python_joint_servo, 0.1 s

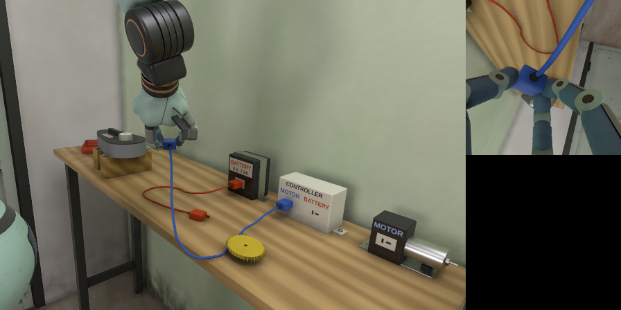R joints 40 10 141 -115 -49 -60, 313 -68 186, 38 51 -78, -81 58 -1, 14, tips 0 -35 146, 5 1 147, -5 1 147. Torso joints 286. Base. Camera -72 -582 335, 74 62 -26, 65 -76 5
arm.servo_j([0.697, 0.177, 2.458, -2.004, -0.864, -1.046])
arm.gripper.move(0.014)
arm.move_thumb(0.000, -0.035, 0.146)
arm.move_index(0.005, 0.001, 0.147)
arm.move_middle(-0.005, 0.001, 0.147)
torso.move(0.286)
base.move(0.000, 0.000, 0.000)

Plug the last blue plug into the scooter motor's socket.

arm.servo_j([0.823, 0.157, 2.409, -2.069, -0.918, -0.954])
arm.gripper.move(0.030)
arm.move_thumb(0.000, -0.011, 0.137)
arm.move_index(-0.025, -0.014, 0.120)
arm.move_middle(0.026, -0.015, 0.120)
